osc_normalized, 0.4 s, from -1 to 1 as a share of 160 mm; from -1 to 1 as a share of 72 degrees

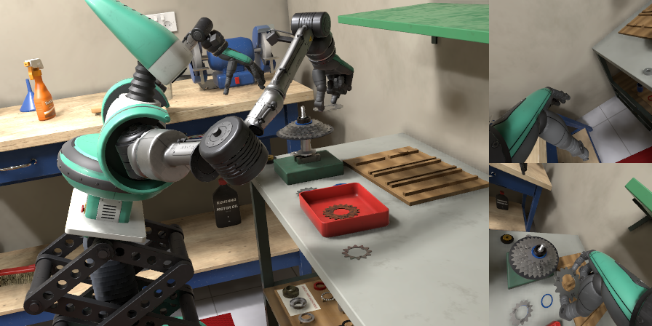R 538 -210 1013, -4 1 -100, 71 70 -1, 36, tips 16 12 114, 16 81 114, 6 45 64, -11 43 57, -22 42 51. L 453 297 985, 0 -1 -100, -100 0 0, 96, tips 15 12 123, 21 -106 124, 4 -106 125, -13 -107 122, -28 -104 102. Base. Camera 109 -1364 1315, 18 93 -32, 97 -22 -12

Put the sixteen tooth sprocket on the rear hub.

[-0.129, 0.494, 0.061, 0.008, 0.006, 0.003, 0.57, 0.000, 0.000, 0.000, 0.000, 0.000, 0.000, 0.000, 0.000, 0.000, 0.000, 0.000, 0.000, 0.000, 0.000, 0.000, 0.000, 0.000, 0.000, 0.000, 0.000, 0.000, -1.00, 0.000, 0.000, 0.000, 0.000, 0.000, 0.000, 0.000, 0.000, 0.000, 0.000, 0.000, 0.000, 0.000, 0.000, 0.000, 0.000, 0.000, 0.000]
